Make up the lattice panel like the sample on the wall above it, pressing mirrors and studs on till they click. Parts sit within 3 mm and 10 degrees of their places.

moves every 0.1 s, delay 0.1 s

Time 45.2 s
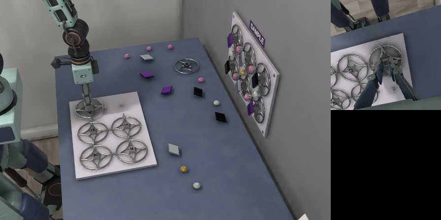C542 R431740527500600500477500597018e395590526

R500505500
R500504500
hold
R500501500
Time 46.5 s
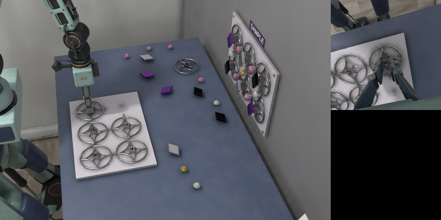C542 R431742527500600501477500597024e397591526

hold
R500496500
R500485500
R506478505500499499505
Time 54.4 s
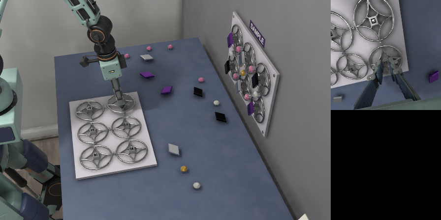C542 R458739533513599503477500597018e403595528

R500505500
R500504500
R500503500
hold
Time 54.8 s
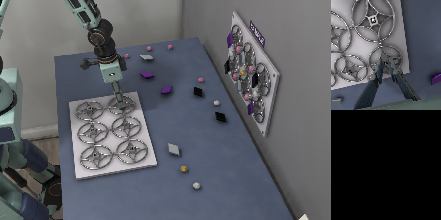C542 R458741533513599503477500597018e405596528

hold
R500501500500500500510
hold
hold
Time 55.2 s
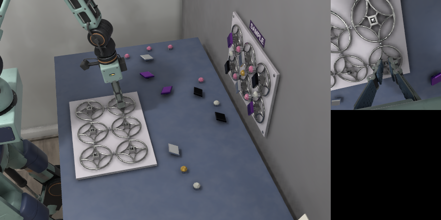C542 R458742533513599503477500597025e405596528

hold
R500496500
R500485500
R503477506500500500520
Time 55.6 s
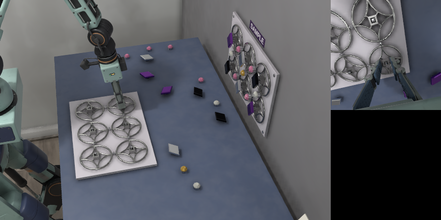C542 R458739533513599503477500597028e403595528

R510478522500500501500e483500514
R518485538499499503500
R523493548498499504500
R525498551499499504500
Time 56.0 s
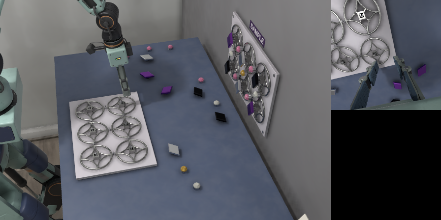C542 R464732547510600502476500597048e399598536

R526499553499499504500
R526502553499500504500
R525506552500500504500
R522511546501499503500
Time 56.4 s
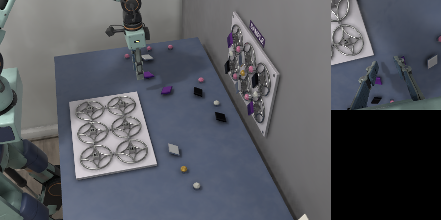C542 R475732570503600500475501597048e405612548

R514516529501499502500
R507515513
R502508505501500500500
R501502501
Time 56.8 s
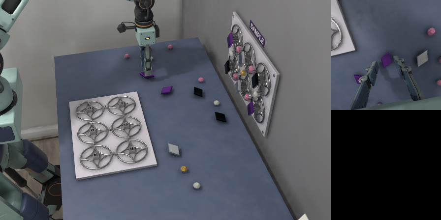C542 R479738578500600500474500597048e410620552

hold
hold
R500500500
hold
R500503500e499503503
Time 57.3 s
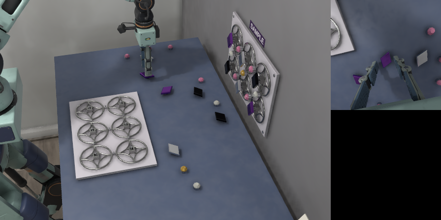C542 R479738578500600501474500597048e410620552

R500507500e500505504
R500511500e502507504
R500513500
R500511500
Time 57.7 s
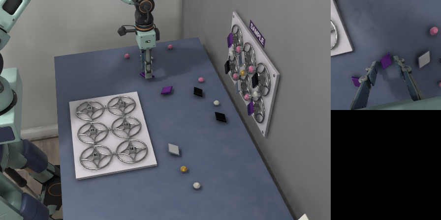C542 R479742578500600501474500597048e411623554

R500506501
R500502500
hold
R500500500
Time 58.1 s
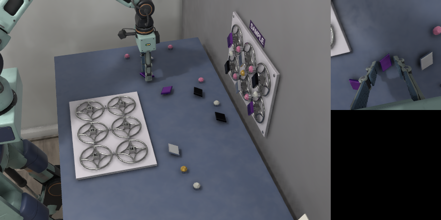C542 R479744578500600501474500597048e411624554

R500500500500500500481
R500500500
hold
hold
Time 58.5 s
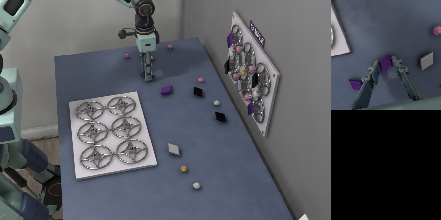C542 R479744578500600501474500597032e411624554

hold
hold
R500491500500500500496
R500481499500499500500
R496468492500494500500
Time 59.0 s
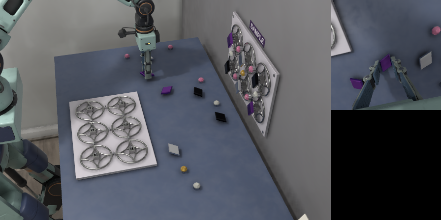C542 R479740578501600501474499597031e410621553

R492463483500489500500
R485469468500486500500
R478483454499485501500
R475493447499484501500
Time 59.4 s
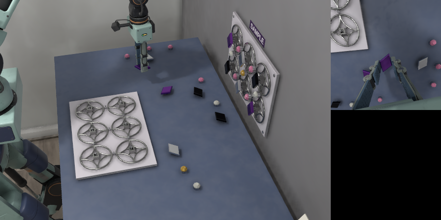C542 R473728565501600501456500590031e405606543

R475498446499484501500e490473472
R475502446499485500500e492477473
R475504447499485500500e495480472
R480510456499487501500e501488478
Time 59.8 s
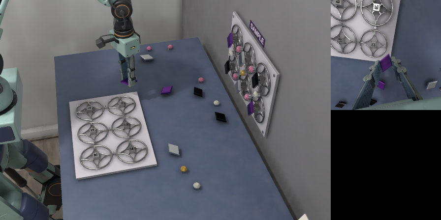C542 R462728542501600501436500577031e401595530

R486516470499490501500e507497488
R493516484499494501500e508502497
R497511495e506504502
R500506500500500500500e503503503
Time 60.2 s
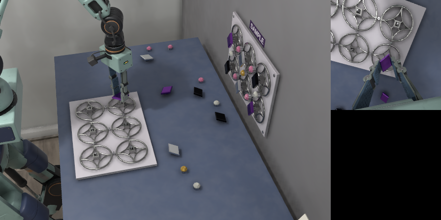C542 R458734533500600500429500570031e404595527

R500502500
hold
hold
R500501500
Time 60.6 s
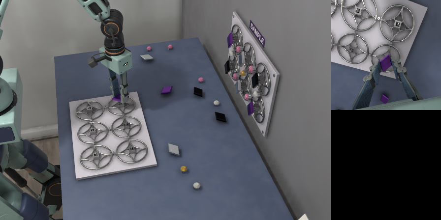C542 R458735533501600501429500570031e405596527

R500503500500500500490
R500505500
R500505500
R500503500
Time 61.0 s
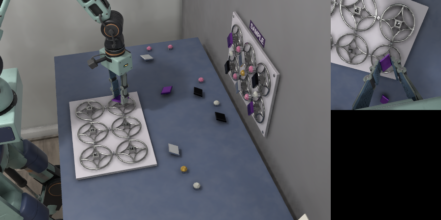C542 R458737533501600500429500570031e406596528

hold
hold
R500506500
R500511500
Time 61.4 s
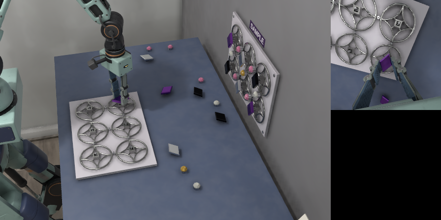C542 R458738533501600501429500570031e406597528

R500509500
R500509500
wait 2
R500504500
R500500500
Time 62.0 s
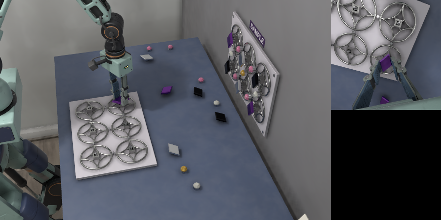C542 R458738533501600501429500570031e407597528

R500499500
hold
hold
R500499500500500500510
hold
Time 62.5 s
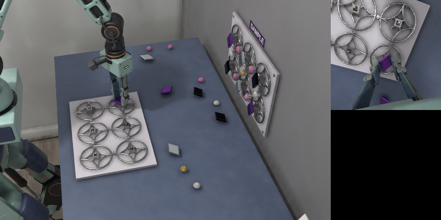C542 R458738533501600501429500570032e407597528

hold
hold
R500494500
R500484500
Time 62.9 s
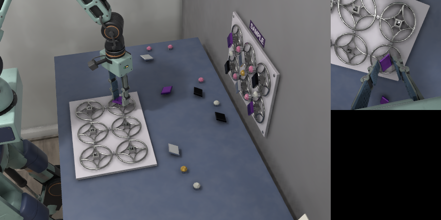C542 R458737533500600501429500570041e406596528

R508479504500503500507
R523481512500509500500
R537487520500515500500
R545495525500517500500
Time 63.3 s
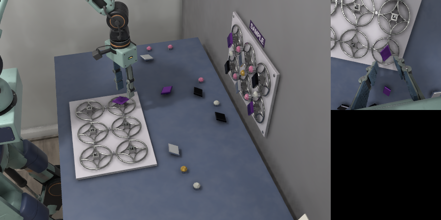C542 R467728538501600501438500579048e405597529

R549500527500518500500e522529526
R550501526500518500500e524533525
R549506526500518500500
R546515524500518499500
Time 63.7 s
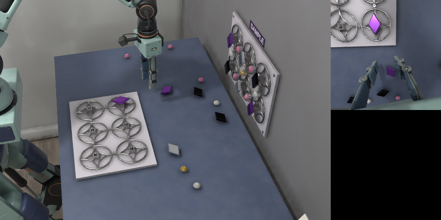C542 R488729549500600500461500592048e416611540

R535522519501516499500
R519523510501511499500
R507517503501506499500
R502508501501503499500
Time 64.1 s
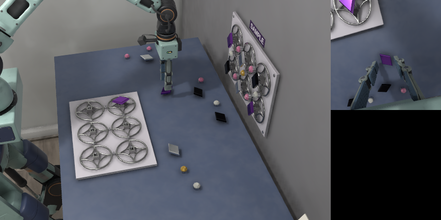C542 R498738555500600500478500598048e424623543

hold
hold
hold
R499503500
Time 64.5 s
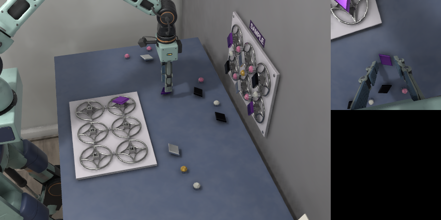C542 R498738555500600501479499598048e424623543

R500508500
R500512499
R500513500
R500510500
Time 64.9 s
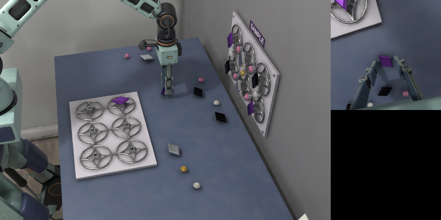C542 R498742555500600501479500598048e425625544

R500506500
hold
hold
R500500500500500500481
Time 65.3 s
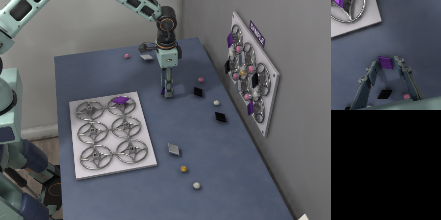C542 R498744555500600501479500598048e426626544

hold
hold
hold
hold
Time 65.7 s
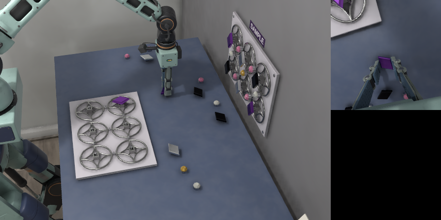C542 R498744555500600501479500598032e426626544

hold
R500491500500500500496
R499481499
R496468493500503500500
R490463485500506500500e482473494
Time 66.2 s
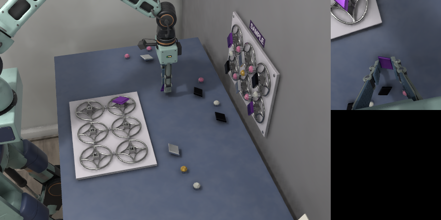C542 R498736553501600501481499598031e423621542

R480470471500507500500
R472482459499508500500
R469493453499509501500
R468498451499509501500
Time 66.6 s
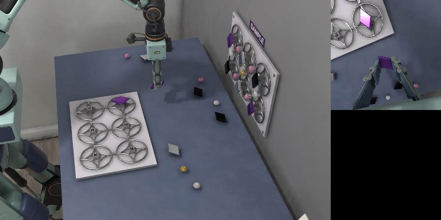C542 R487727538501600501493499600031e414607536

R468500451500508501500
R467500450500508501500e488480482
R468500451499509501500
R468500452499509501500
